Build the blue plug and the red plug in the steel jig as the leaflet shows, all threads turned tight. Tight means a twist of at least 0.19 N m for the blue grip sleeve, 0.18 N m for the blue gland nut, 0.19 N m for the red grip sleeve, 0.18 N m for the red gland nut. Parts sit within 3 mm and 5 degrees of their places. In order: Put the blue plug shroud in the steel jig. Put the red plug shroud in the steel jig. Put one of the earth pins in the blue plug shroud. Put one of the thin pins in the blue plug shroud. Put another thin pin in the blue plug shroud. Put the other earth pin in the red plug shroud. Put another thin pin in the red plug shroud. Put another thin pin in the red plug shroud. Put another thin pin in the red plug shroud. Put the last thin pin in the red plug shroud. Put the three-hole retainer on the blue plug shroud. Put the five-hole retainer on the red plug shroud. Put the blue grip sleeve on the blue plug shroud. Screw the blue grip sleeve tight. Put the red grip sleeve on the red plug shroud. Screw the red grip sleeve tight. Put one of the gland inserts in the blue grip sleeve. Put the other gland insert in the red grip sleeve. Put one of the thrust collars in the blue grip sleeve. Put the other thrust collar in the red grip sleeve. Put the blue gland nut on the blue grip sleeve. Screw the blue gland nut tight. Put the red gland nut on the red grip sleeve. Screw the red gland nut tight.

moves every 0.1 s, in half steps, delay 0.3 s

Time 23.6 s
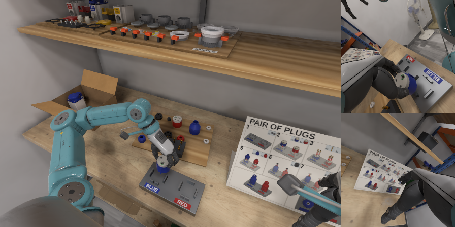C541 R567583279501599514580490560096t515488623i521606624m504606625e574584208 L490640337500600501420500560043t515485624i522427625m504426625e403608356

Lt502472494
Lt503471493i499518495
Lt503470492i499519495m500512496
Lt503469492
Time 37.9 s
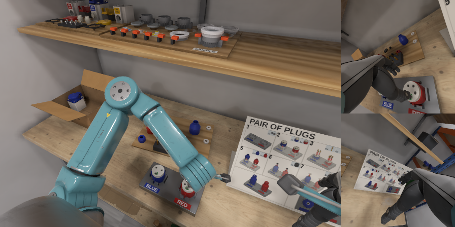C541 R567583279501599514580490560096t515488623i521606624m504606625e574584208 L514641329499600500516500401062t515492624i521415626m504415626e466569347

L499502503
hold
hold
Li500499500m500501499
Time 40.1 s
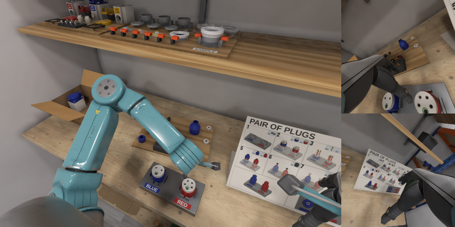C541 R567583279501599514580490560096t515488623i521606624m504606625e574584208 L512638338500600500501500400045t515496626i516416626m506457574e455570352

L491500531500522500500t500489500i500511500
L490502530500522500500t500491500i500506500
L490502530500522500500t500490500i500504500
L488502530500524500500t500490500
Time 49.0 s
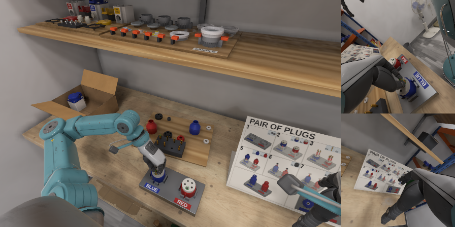C541 R567583279501599514580490560096t515488623i521606624m504606625e574584208 L486645332501600500412501547000t516463624i516443625m506455563e397614352

Lt501495498i501505498
L500502500500498500500t499500500i500501500
Lt500501500i500499500
Lt500501500i500498500
L500500500t501502500i500498500
L500496500t500503500i499497500
L500478500t500506500i499495500m500501504
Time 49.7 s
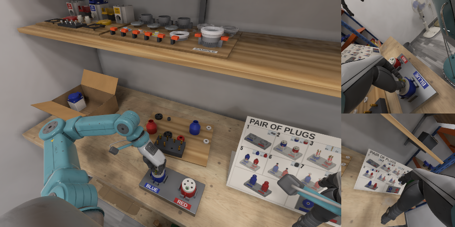C541 R567583279501599514580490560096t515488623i521606624m504606625e574584208 L486645332501600501411501546001t515465625i516441625m506455563e397615352

L505460506500502500500t499502500i499498500
L522458531t500503500i500497500m500502505
L541468560i500498500m500500506
L554486581m500500505
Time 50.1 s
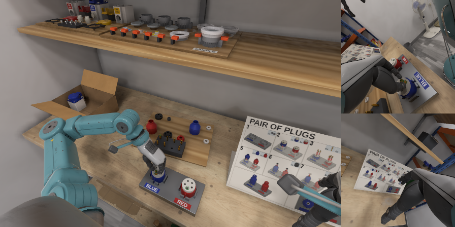C541 R567583279501599514580490560096t515488623i521606624m504606625e574584208 L486640333501600501411501546007t515469625i516437625m506456566e398613353

L561502590m500499504
L562512592501500502500i499500500
L561518590m500500502
L554524581500498500500m500500502e557472516
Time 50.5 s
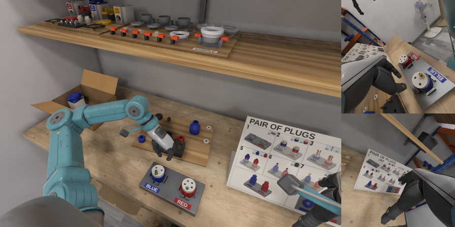C541 R567583279501599514580490560096t515488623i521606624m504606625e574584208 L497637348501600500412501547009t515471625i516435626m506457572e407605358

L543528564e548476512
L528528542
L513524522
L504516509
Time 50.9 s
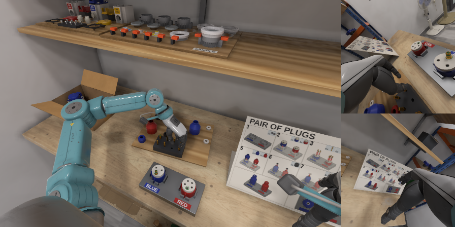C541 R567583279501599514580490560096t515488623i521606624m504606625e574584208 L508641364500600499411500546010t515471625i515435626m506457574e420598362

hold
hold
hold
hold
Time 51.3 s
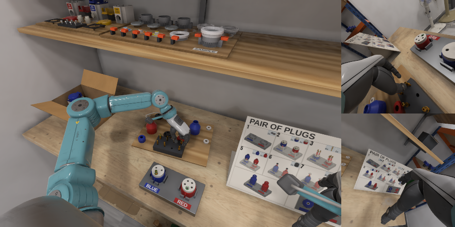C541 R567583279501599514580490560096t515488623i521606624m504606625e574584208 L510645367500600500411500546010t515471625i515435626m506457574e422598362

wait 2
L499508498
L499516498
L498524501
L500526500t500497500i501504500
L500522500t500494500i501506500
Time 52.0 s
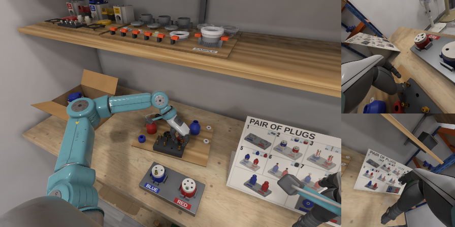C541 R567583279501599514580490560096t515488623i521606624m504606625e574584208 L510646367500600500411500546010t515471625i515435626m506457574e421599362

L500516500i501506500
Lt500495500i500506500
Lt500495500i500506500
Lt500495500i501506500
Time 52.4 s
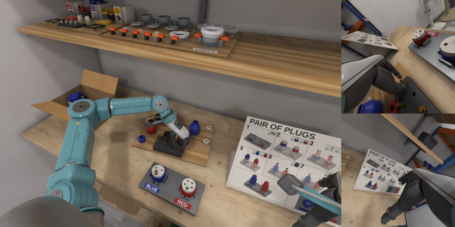C541 R567583279501599514580490560096t515488623i521606624m504606625e574584208 L510651367500600500411500546003t515466625i516440626m506457574e421600362

Lt500498499i501503499
Lt500495497i501506497m500500499
Lt501490496i502510496m500500497
Lt501489496i501510496
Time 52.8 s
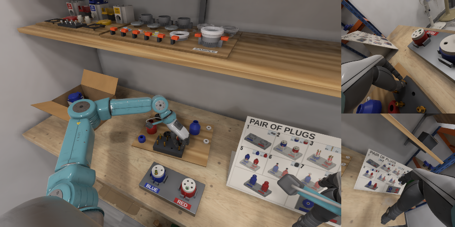C541 R567583279501599514580490560096t515488623i521606624m504606625e574584208 L510651367500600500411500546000t515464625i516444626m506457574e421600362

Lm500500497
Lt501490497m500500497
Lm500500497
Lm500500497
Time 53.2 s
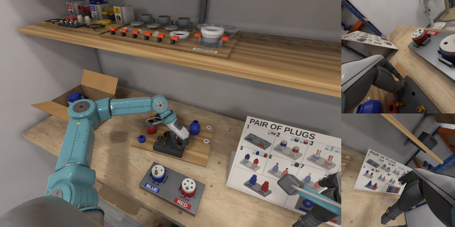C541 R567583279501599514580490560096t515488623i521606624m504606625e574584208 L510651367500600500411500546000t515463624i516445625m506456571e421600362

L500492500
L500478500m500500497
L500460500
L500444500m500500497
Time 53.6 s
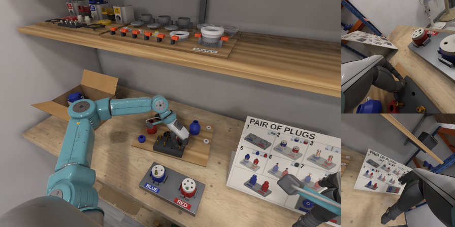C541 R567583279501599514580490560096t515488623i521606624m504606625e574584208 L510650367500600500411500546000t515463624i516445625m506456568e421600362

L492436484
L478434460
L464444437m500499498
L457458423
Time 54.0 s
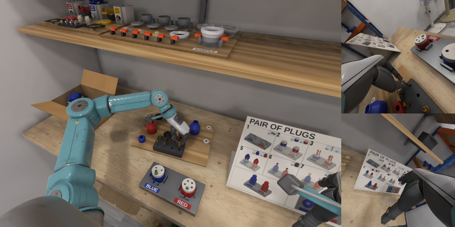C541 R567583279501599514580490560096t515488623i521606624m504606625e574584208 L510640366501600500411500546000t515463624i516445625m507456565e421598362

L454470416
L453478414
L455486419
L463496431
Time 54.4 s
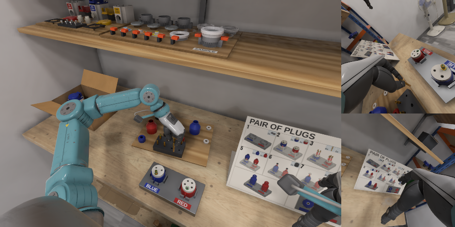C541 R567583279501599514580490560096t515488623i521606624m504606625e574584208 L501630351501600501411500546000t515463624i516445625m507455563e412600359

L474506453
L485514474
L495514489
hold
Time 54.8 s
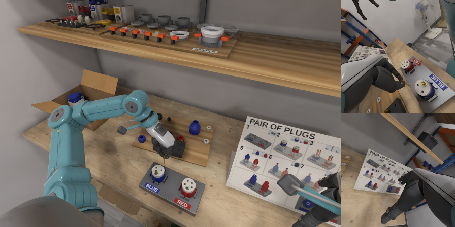C541 R567583279501599514580490560096t515488623i521606624m504606625e574584208 L493629337501600501411500546000t515463624i516445625m507455563e406604357

hold
hold
hold
hold
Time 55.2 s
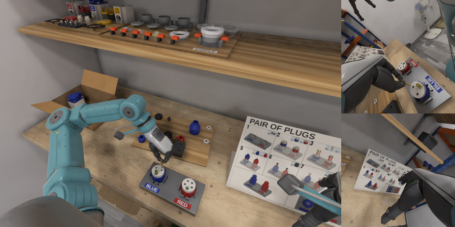C541 R567583279501599514580490560096t515488623i521606624m504606625e574584208 L492631336500600500411500546000t515463624i516445625m507455563e405605357

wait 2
L496506502498500496500
L492512502499500494500
L494518501
L497518499499502498500
L500514500
L500508500500500500500t502490497
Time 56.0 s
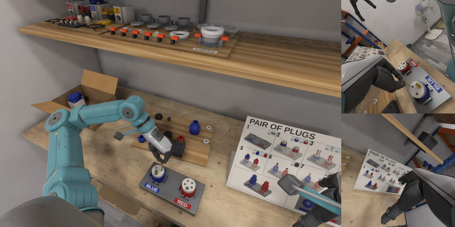C541 R567583279501599514580490560096t515488623i521606624m504606625e574584208 L491632336503600499411503546000t515463624i516445625m507455563e402608356

L500504500
hold
hold
hold
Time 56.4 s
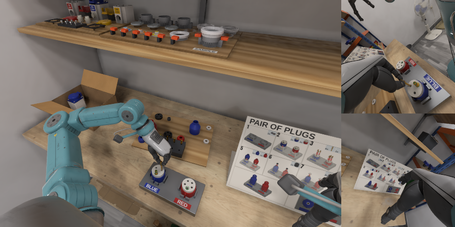C541 R567583279501599514580490560096t515488623i521606624m504606625e574584208 L491635336503600499412503547000t515463624i516445625m507455563e402608355

L498508501
L500516500
L500526500
L500532500
L500532500
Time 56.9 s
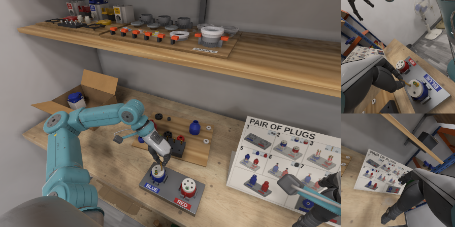C541 R567583279501599514580490560096t515488623i521606624m504606625e574584208 L491636336503600499412503546000t516463624i516445625m507455563e401609355

L500528500
L500522500
L500514500
hold
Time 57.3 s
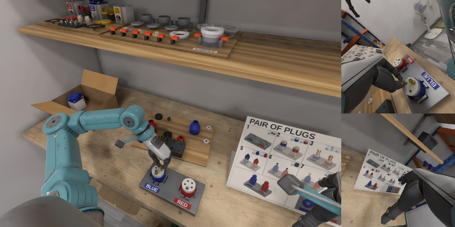C541 R567583279501599514580490560096t515488623i521606624m504606625e574584208 L491642336503600499412503546000t516463624i516445625m507455563e400610354

L500504500
hold
hold
L500500500
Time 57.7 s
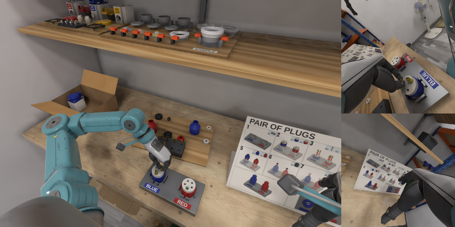C541 R567583279501599514580490560096t515488623i521606624m504606625e574584208 L491645336504600499412504547000t516463624i516445625m507455563e400611354

hold
hold
hold
L500500500
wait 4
L500502500t501495499i501504499
L500504500t500501500i500499500
hold
Lt500502500i500499500
L500500500500498500500t500502500i499498500
L500496500t500503500i499497500
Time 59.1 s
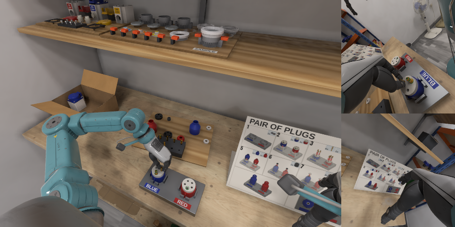C541 R567583279501599514580490560096t515488623i521606624m504606625e574584208 L491645336503600499412503547000t516464624i516444625m507455563e400611354

L500480500500500500500t500504500i499494500m500500502
L501464506500502500500m500501507
L502458530500506500500m500501505
L501464560501510502500t500502500i500498500m500501507
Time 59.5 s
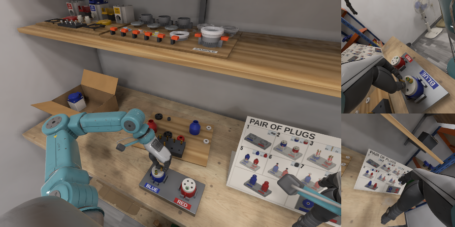C541 R567583279501599514580490560096t515488623i521606624m504606625e574584208 L491644336503600499411503546004t515467624i516441625m507455563e400611354

L503482586501514502500i500498500m500500505
L504500598501516502500i500499500m500500505
L504514603502516504500
L504520598502516504500
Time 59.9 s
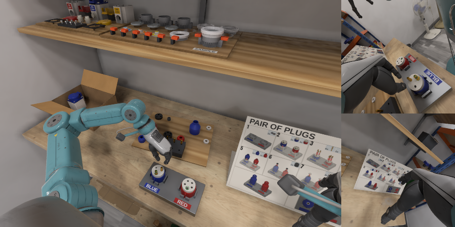C541 R567583279501599514580490560096t515488623i521606624m504606625e574584208 L492636344503600499414503551008t515470624i515436625m507457570e403608356

L504524583502514504500
L502526566501510502500
L501526542503506501500
L500522522503504501500
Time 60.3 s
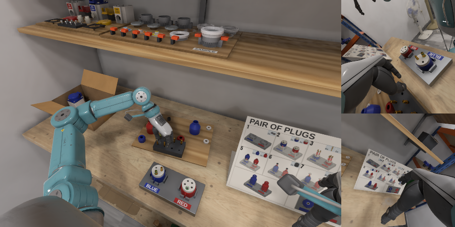C541 R567583279501599514580490560096t515488623i521606624m504606625e574584208 L493639365501600499420501560009t515470624i515435625m507457574e411604359

L500514509
hold
hold
hold
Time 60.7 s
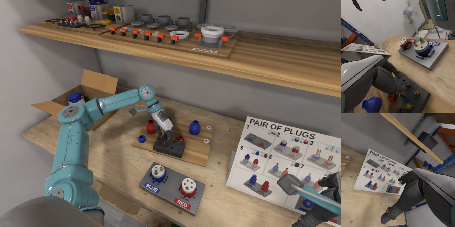C541 R567583279501599514580490560096t515488623i521606624m504606625e574584208 L493644373500600500423500564009t515471624i515435625m507457574e414604361

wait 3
L502508499
L501516497
L501524497
L500526500t500497500i500503500
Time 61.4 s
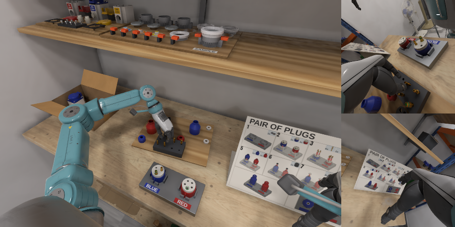C541 R567583279501599514580490560096t515488623i521606624m504606625e574584208 L493645373500600500423500564009t515471624i515435625m507457574e414604360

L500522500t500495500i500505500
L500516500i501505500
L500508500t500496500i501506500
Lt500496500i501506500
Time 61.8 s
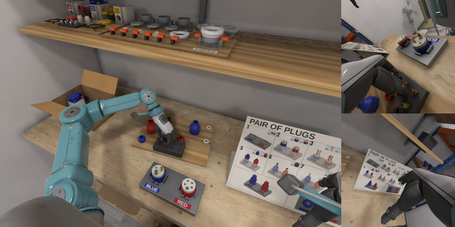C541 R567583279501599514580490560096t515488623i521606624m504606625e574584208 L493649373500600500423500564007t515469624i515437626m507457574e413605360

Lt500496500i501506500
Li500505500
Lt500497499i500504498
Lt501493497i501508496m500500497
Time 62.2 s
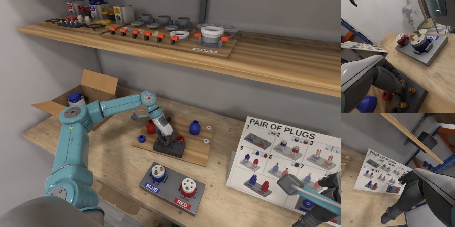C541 R567583279501599514580490560096t515488623i521606624m504606625e574584208 L493651373500600500423500564000t515464625i516443626m507456574e413605360

Lt501489496i502510495
Lm500500497
Lm500500497
Lm500500497
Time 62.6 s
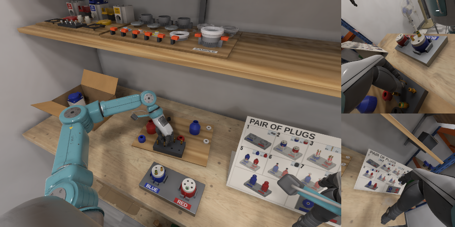C541 R567583279501599514580490560096t515488623i521606624m504606625e574584208 L493651373500600500423500564000t515464624i516445625m507456572e413605360

Lm500500497
L500492500
L500478500m500500497
L500460500
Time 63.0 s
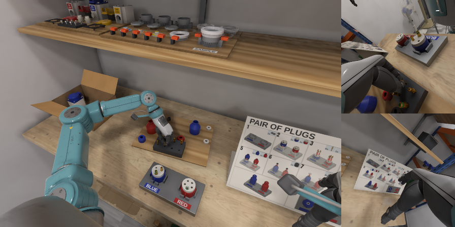C541 R567583279501599514580490560096t515488623i521606624m504606625e574584208 L493651373500600500423500564000t515463624i516445625m507456569e413605360

L500444500m500500497
L499436485500502500500
L494434456500508500500
L488444430500514500500m500499498
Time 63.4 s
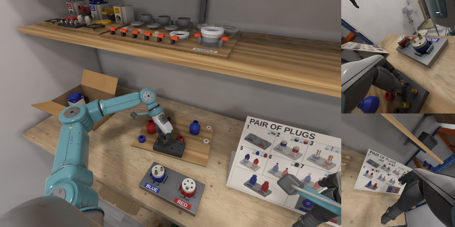C541 R567583279501599514580490560096t515488623i521606624m504606625e574584208 L493645373500600500423500564000t515463624i516445625m507456566e414604360

L484458414500516500500
L482470406498516501500e479496490
L484478405498516501500
L485486411498516501500
